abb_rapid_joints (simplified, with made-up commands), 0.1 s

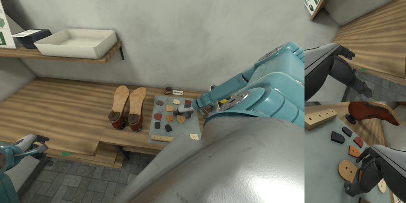R joints 23 94 -82 102 33 13 28, 255 -460 19, 0 0 -100, 83 55 0, 41, tips 15 8 118, 15 86 118, 6 43 74. L joints 25 9 -15 120 4 -101 18, 482 184 187, 0 0 -100, -100 0 0, 96, tips 15 12 123, 21 -106 124, 4 -106 125. Torso joints 358. Base. Head -42 49. Camera 109 -52 628, 48 -44 -76, -67 -74 0
T_ROB_R: MoveAbsJ [22.5,93.6,-82.4,102.2,33.0,12.8,27.8], v10, fine, tool0;
T_ROB_R: g_MoveTo 41.4;
T_ROB_R: Set_thumb [15.2,8.2,117.6];
T_ROB_R: Set_index [15.1,85.8,118.4];
T_ROB_R: Set_middle [6.2,43.4,73.9];
T_ROB_L: MoveAbsJ [24.8,9.0,-14.7,119.7,4.0,-100.6,17.5], v10, fine, tool0;
T_ROB_L: g_MoveTo 96.0;
T_ROB_L: Set_thumb [15.1,12.0,123.1];
T_ROB_L: Set_index [21.2,-105.7,124.2];
T_ROB_L: Set_middle [4.1,-106.2,125.3];
Set_torso [357.6];
Set_base [0.0,0.0,0.0];
Set_head [-42.4,49.2];

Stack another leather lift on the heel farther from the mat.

T_ROB_R: MoveAbsJ [22.5,92.1,-83.0,100.5,34.3,13.1,26.2], v80, fine, tool0;
T_ROB_R: Set_thumb [15.7,7.9,117.7];
T_ROB_R: Set_index [15.0,85.7,118.4];
T_ROB_R: Set_middle [6.2,43.5,74.0];
Set_head [-42.2,49.2];
